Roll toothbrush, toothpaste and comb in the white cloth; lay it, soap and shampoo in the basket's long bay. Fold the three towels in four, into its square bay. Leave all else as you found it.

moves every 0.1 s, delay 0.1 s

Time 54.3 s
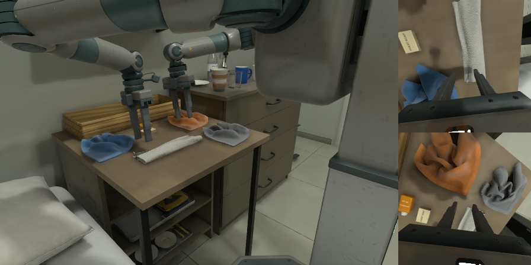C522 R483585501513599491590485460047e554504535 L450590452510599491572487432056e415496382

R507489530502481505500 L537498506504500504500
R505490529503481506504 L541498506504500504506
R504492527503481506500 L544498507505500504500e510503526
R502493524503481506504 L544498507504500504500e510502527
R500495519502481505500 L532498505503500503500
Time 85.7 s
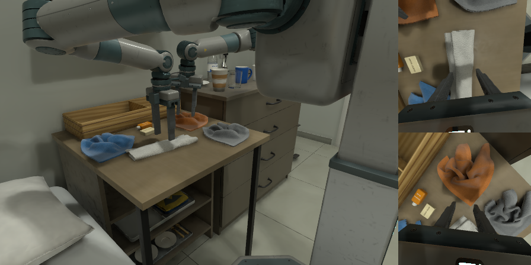C522 R483585506494600507598507479055e563506539 L465591458500600500573500431070e419498393

R498508475496520499500 L455498474
R497508475497520498497 L457498476500500500497
R496509475498519498500 L461499479
R495510474498519498497 L469501483500500500497
R494511473498519499500 L475504487
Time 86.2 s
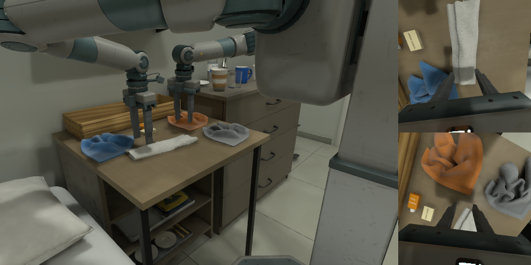C522 R481589495498600503586503449046e557512534 L446590448500600500573500431061e413495375

R494511472497520499497 L482508491500500501497
R494511474497519499500 L486510493
R496508481498513499497 L492508496500500501497
hold
R500501496500502500497 L499501499500500500497
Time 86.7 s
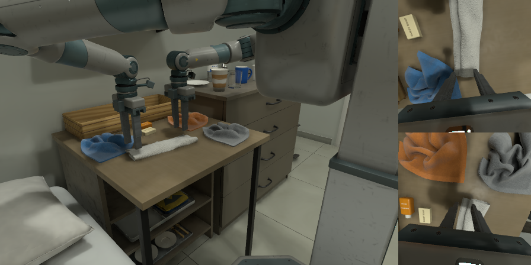C522 R479593486500600500573500432040e552517530 L440593446500600500573500431055e412497371

hold
R501499500500500500497 L501499500500500500497
hold
R501499500500500500497 L501499500500500500497
hold
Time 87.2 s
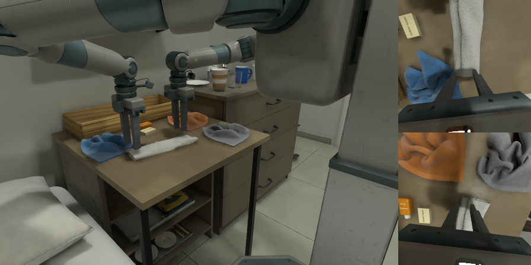C522 R479593486500600500572500431031e551517530 L440594446500600500573500431046e412497370

R502499501500500500497 L501499499500500500497
hold
R502499501500500500497 L501499499500500500497
R501499500
R501499499500500501497 L501499500500500500497
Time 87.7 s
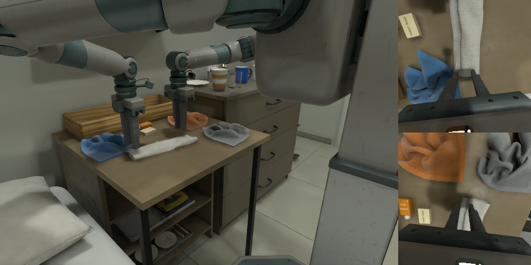C522 R479593486500600500572500431025e551517530 L440594445500600500573500431040e412497370

hold
L501499500500500500497
R501499500500500500500
L501499500500500500497
hold
